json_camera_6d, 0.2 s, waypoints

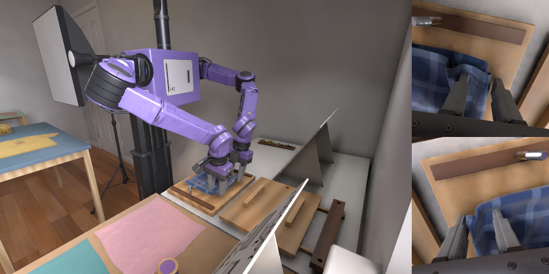R 41 191 734, 0 89 46, -76 -30 58, 39. L 120 159 817, -13 94 32, 76 29 -58, 36. Base. Camera 1239, -3 -95 -32
{"right": {"position": [0.041, 0.191, 0.734], "rotation": [-0.649, 0.356, -0.673, -0.761, -0.297, 0.576], "gripper": 0.039}, "left": {"position": [0.120, 0.159, 0.817], "rotation": [0.636, -0.168, 0.754, 0.762, 0.295, -0.577], "gripper": 0.036}, "base": [0.000, 0.000, 0.000]}

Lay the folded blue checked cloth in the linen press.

{"right": {"position": [0.041, 0.191, 0.735], "rotation": [-0.649, 0.356, -0.673, -0.761, -0.297, 0.576], "gripper": 0.047}, "left": {"position": [0.120, 0.160, 0.817], "rotation": [0.636, -0.167, 0.754, 0.762, 0.295, -0.577], "gripper": 0.047}, "base": [0.000, 0.000, 0.000]}
